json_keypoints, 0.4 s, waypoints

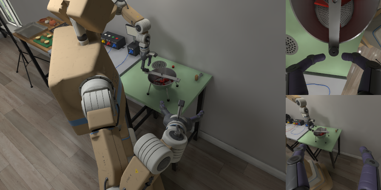R 302 -301 465, 44 80 -41, 84 -53 -12, 126, tips 0 -74 146, 0 74 147. L 325 356 170, 1 0 -100, -65 -76 0, 34, tips 0 26 130, 0 -25 130. Base. Camera 97 -765 1046, 11 70 -70, 96 -25 -10
{"right": {"points": [248.3, -397.3, 513.8, 240.1, -262.9, 473.9, 363.0, -340.0, 456.5], "thumb": [0.0, -74.4, 146.1], "index": [0.0, 73.6, 146.7]}, "left": {"points": [324.3, 356.5, 290.4, 307.8, 335.4, 170.4, 343.0, 376.7, 170.5], "thumb": [0.0, 25.9, 129.7], "index": [0.0, -24.9, 130.3]}, "base": [0.0, 0.0, 0.000]}

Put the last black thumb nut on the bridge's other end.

{"right": {"points": [248.0, -397.6, 513.8, 239.9, -263.2, 473.8, 362.8, -340.3, 456.6]}, "left": {"points": [325.1, 355.8, 329.0, 307.8, 335.5, 208.9, 342.9, 376.7, 209.1], "thumb": [0.0, 25.8, 129.7], "index": [0.0, -24.8, 130.4]}, "base": [0.0, -0.1, -0.001]}
